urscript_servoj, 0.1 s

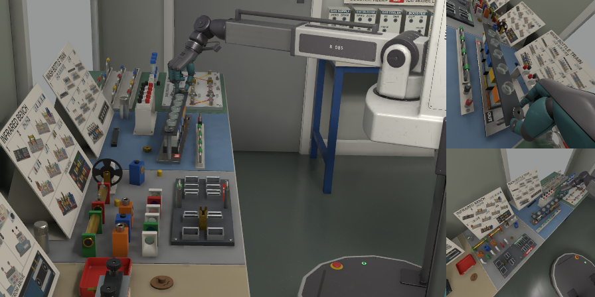R joints 15 88 230 36 -76 -75, 788 -79 117, 1 0 -100, 57 82 0, 8, tips 15 29 122, 15 68 123, 6 36 87, -9 32 78, -18 32 70. Torso joints 640. Base. Camera 61 2127 849, 23 -90 -38, -96 -26 3
servoj([0.2558, 1.5391, 0.230, 0.6219, -1.3324, -1.3128])
rq_move(232)
set_thumb([0.015, 0.029, 0.122])
set_index([0.015, 0.068, 0.123])
set_middle([0.006, 0.036, 0.087])
set_ring([-0.009, 0.032, 0.078])
set_little([-0.018, 0.032, 0.070])
set_torso([0.640])
set_base([0.000, 0.000, 0.0000])

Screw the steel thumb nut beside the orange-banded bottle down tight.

servoj([0.2602, 1.5397, 0.238, 0.6375, -1.3789, -1.3758])
rq_move(245)
set_thumb([0.014, 0.032, 0.122])
set_index([0.016, 0.064, 0.123])
set_middle([0.006, 0.036, 0.086])
set_ring([-0.009, 0.031, 0.077])
